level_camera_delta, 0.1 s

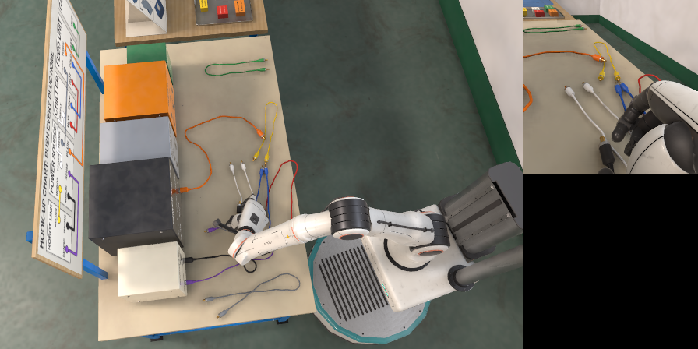R -51 1641 510, -37 88 29, 60 -1 80, 24, tips 24 35 155, 24 99 157, 9 62 105, -14 58 94, -31 55 84. Base. Camera 1683, 2 93 38, 100 -3 0

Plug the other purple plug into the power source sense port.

R500499500500499500498t500500500i500497499m499500500r500499500l501500500
